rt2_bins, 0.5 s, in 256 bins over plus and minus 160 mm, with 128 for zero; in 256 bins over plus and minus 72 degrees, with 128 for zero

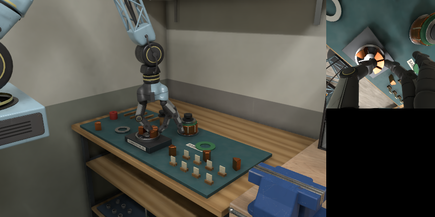R 587 -3 78, 3 -3 -100, 80 -60 4, 15, tips 0 -21 175, 30 94 176, 0 17 178, -30 94 176. Camera -25 -826 497, 59 74 -32, 78 -63 -3

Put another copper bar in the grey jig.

0 128 128 128 128 128 128 209 128 115 131 128 138 123 128 147 133 128 138 123
